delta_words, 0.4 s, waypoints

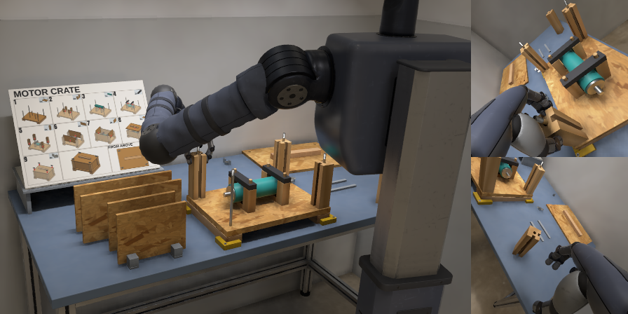R 667 536 1595, 1 100 -1, -85 1 53, 62, tips 15 8 125, 24 85 125, 6 85 125, -10 40 66, -21 39 60. L -88 566 1492, 0 100 0, -87 0 -50, 35, tips 15 -20 124, 24 -70 125, 6 -70 125, -10 -42 56, -22 -42 51. Base. Camera 737, 2 35 94, 100 -4 0

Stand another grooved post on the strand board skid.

R right 0 open 1t500500500i500500500m500500500r500500500l500500500 L down 1 tipaway 0 open 9t500505500i500495501m500495500r500500500l501500500
